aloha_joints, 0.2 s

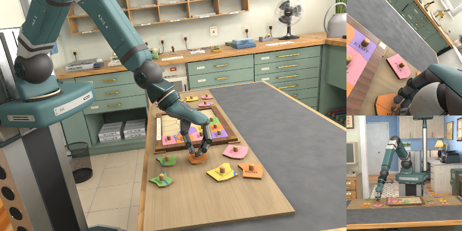R joints 8 37 112 -7 -13, 618 -72 37, 0 -13 -99, 100 4 0, 6, tips 15 36 125, 24 57 126, 7 57 125. Torso joints 660. Camera 814 -698 377, -35 87 -34, 94 33 -12
[0.141, 0.650, 1.954, -0.115, -0.223, 0.07, 0.015, 0.036, 0.125, 0.024, 0.057, 0.126, 0.007, 0.057, 0.125, 0.660]

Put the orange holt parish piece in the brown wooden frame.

[0.141, 0.665, 1.956, -0.141, -0.214, 0.00, 0.015, 0.039, 0.125, 0.024, 0.050, 0.126, 0.007, 0.052, 0.125, 0.660]
